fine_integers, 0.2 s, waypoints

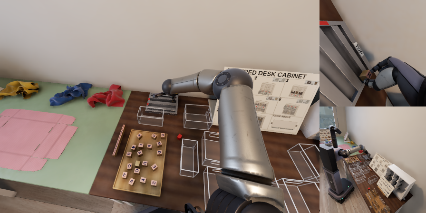R 616 -300 46, -8 -22 -97, 88 -48 4, 8, tips 13 25 104, 13 55 105, 5 38 53, -9 35 48. Base. Head -20 49. Camera 124 -28 612, 62 -22 -76, -34 -94 0
61642,-29984,4638,25709,15126,-2673,848,1283,2515,10444,1309,5477,10523,542,3769,5323,-862,3546,4765,0,0,0,-3488,8556

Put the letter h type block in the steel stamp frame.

61399,-30210,4020,25844,14863,-2654,0,1375,3656,10139,1470,4374,10218,543,3774,5319,-860,3550,4758,4,7,2,-3464,8549
